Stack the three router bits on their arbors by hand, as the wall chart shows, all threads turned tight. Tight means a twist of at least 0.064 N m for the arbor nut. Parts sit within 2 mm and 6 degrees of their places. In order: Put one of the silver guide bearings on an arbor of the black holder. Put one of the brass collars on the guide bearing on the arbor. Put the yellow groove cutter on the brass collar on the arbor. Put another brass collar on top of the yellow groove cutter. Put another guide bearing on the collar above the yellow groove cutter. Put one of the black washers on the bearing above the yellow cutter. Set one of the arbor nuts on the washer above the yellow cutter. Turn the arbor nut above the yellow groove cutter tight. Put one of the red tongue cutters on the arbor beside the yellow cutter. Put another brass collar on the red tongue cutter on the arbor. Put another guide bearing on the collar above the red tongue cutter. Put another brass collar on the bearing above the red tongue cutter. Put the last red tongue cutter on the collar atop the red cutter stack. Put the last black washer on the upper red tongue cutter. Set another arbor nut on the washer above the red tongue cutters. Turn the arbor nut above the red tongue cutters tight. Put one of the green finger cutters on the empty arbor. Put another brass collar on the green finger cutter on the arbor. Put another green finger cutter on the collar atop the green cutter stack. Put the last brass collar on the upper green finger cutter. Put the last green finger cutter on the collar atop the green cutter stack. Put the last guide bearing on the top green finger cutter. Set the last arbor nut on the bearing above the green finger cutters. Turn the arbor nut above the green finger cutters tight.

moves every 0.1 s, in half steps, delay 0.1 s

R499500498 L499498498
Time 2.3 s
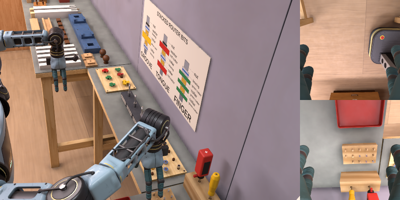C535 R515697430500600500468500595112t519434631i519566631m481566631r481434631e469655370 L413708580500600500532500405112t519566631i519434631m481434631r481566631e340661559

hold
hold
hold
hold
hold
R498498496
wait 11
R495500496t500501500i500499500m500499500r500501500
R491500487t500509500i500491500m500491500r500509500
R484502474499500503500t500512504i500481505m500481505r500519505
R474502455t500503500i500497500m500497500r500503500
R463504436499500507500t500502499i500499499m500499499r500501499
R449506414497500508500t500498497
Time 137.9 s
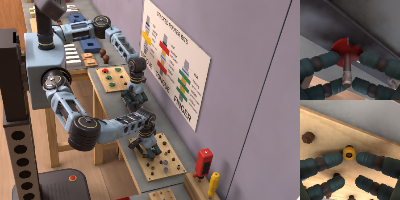C535 R519756519513599512432500574014t519484609i519515609m481515609r481485609e461680459 L501745595498600490584496446022t519518609i519480609m481490605r481510605e453670656

Rt500505500i500495500m500495500r500505500 Lt500497499i500505497
Lt500499500i500499500
Rt500505500i500495500m500495500r500505500 Lt500502500i500498500m500498500r500502500
Rt500501500i500499500m500495500r500505500 Lt500505500i500496500m500495500r500505500
R498500501t500499500i500501500m500495500r500505500 Lt500507500i500494501m500489502r500511502
Rm500495500r500505500 Lt500504500m500489503r500511503
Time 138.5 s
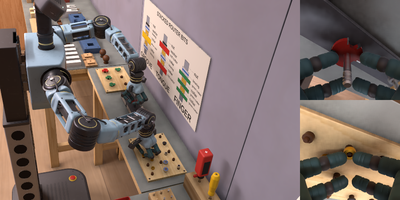C535 R519756519513599512433500574006t519489609i519511609m481509609r481491609e461680459 L501745595498600490584496446028t519521609i519478609m481487605r481513605e453670656

Rt500501499i500498499m500500499r500500499 Li500499500m500491503r500509503
Rt500503499i500496498m500498498r500502498 Lm500495503r500505503
Rt500504498i500495498m500498497r500502497 Lm500497502r500503502
Rm500497497r500503497
Rt500504498i500494497
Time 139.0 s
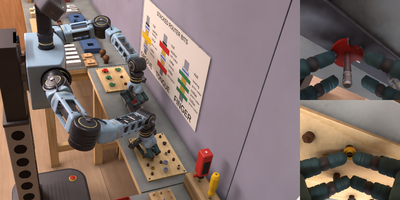C535 R519756519513599512433500574005t519489609i519511609m481506607r481494607e461680459 L501745595498600490584496446033t519524609i519475609m481476609r481524609e453670656

Ri500494496m500496497r500504497
Ri500493495
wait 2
R498492501 L496484502
R497482504 L496466502
R495466516502498499500 L496440502
R492454533i500495497m500498499r500502499 L496426502
R488450560500494500500t500502498i500497498m500499500r500501500 L492426511
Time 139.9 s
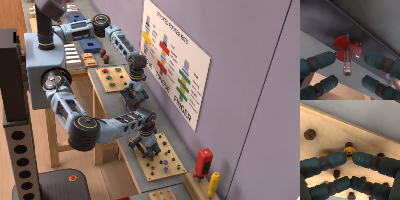C535 R519752520513598512432500573005t519489609i519511609m481506607r481494607e461680459 L501739595499600490584496446033t519524609i519475609m481476609r481524609e452666657

R484452587500492500500 L486440525
R481452616500490500500m500499500r500501500 L472464550e473476543
R477450634500490500500 L461484574499500503500e460484563
R475446643500490500500t500502499m500499499 L447498602497498504500e442492588
R472444647500488500500t500503499i500496498r500502499 L434504622e428502600
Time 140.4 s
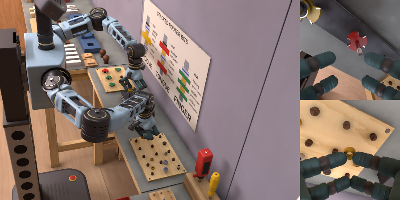C535 R516742541512599512428500569005t519489609i519511609m481507608r481493608e475672470 L496729604498599490584496446033t519524609i519475609m481476609r481524609e445661667

R473444649502488499500i500495497m500498498r500502498 L426510635497498504500e411506607
R472446651502488499500t500504498m500497498r500503498 L423516643498498505500e401514600
R472456651502488499500i500494496m500496497r500503497 L421526644e391524594
R473466653502488499500t500504497i500493496r500504497 L423534643498498505500e386532584
R473476649503488501500i500493495m500496497 L423538643498498505500e383532569
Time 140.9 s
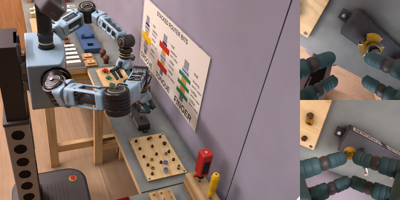C535 R511731573511599513422501563005t519489609i519511609m481506608r481494608e489663495 L481733633497599488585496448033t519524609i519475609m481476609r481524609e422664689

R474482642503488501500 L423540643498496505500e381536557
R477488622503490501500 L422540641
R481494600502492499500 L424538640501498506500
R487506570 L425538638501498506500
R493514544 L427538634501498506500
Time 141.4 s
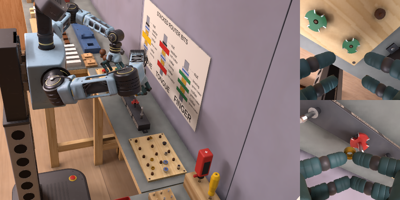C535 R506728600510599513418500557005t519489609i519511609m481506607r481494608e493662519 L466741663494599486586498450033t519524609i519475609m481476609r481524609e396673699

R497514520502498499500i500494496m500497498r500503498 L433536620500498504500
Rt500503498i500496497m500499499r500501499 L444532601500498504500
R499502498t500502499i500496498 L459530573
L473530548
Rm500499500r500501500 L484522526
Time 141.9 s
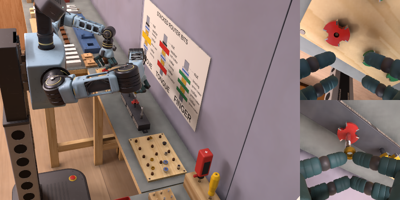C535 R505731604510599514417500556005t519489609i519511609m481506608r481493608e493663521 L454748685492598484587499451033t519524609i519475609m481476609r481524609e383679699

hold
hold
hold
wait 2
L500500496
R500500496 L501498493
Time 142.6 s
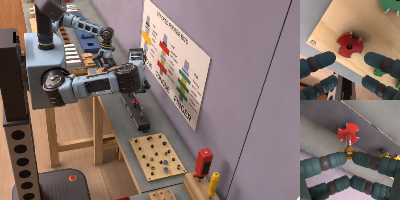C535 R505731604510598514417500556005t519489609i519511609m481507608r481493608e493663521 L452750688492598485587500451033t519524609i519475609m481476609r481524609e382680699

hold
R499500494
hold
hold
hold
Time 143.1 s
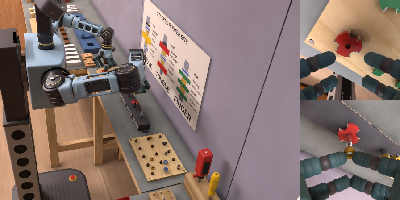C535 R505731604510598514417500556005t519489609i519511609m481507608r481493608e493663521 L453750687492598485587500451033t519524609i519475609m481476609r481524609e382680699

R498500496
R497502495
R497502495499500503500
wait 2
R498500496500500500500
hold
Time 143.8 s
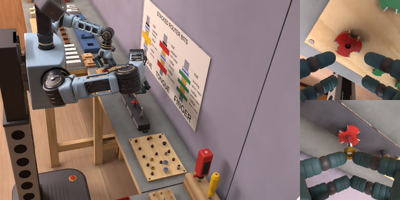C535 R505731604509599514417500556005t519489609i519511609m481507608r481493608e493664521 L453750687492598485587500451033t519524609i519475609m481476609r481524609e382680699

hold
R499500498
R499502498500502500500
R501508497500510500500
R503512496500520500500
R503512496502526499500
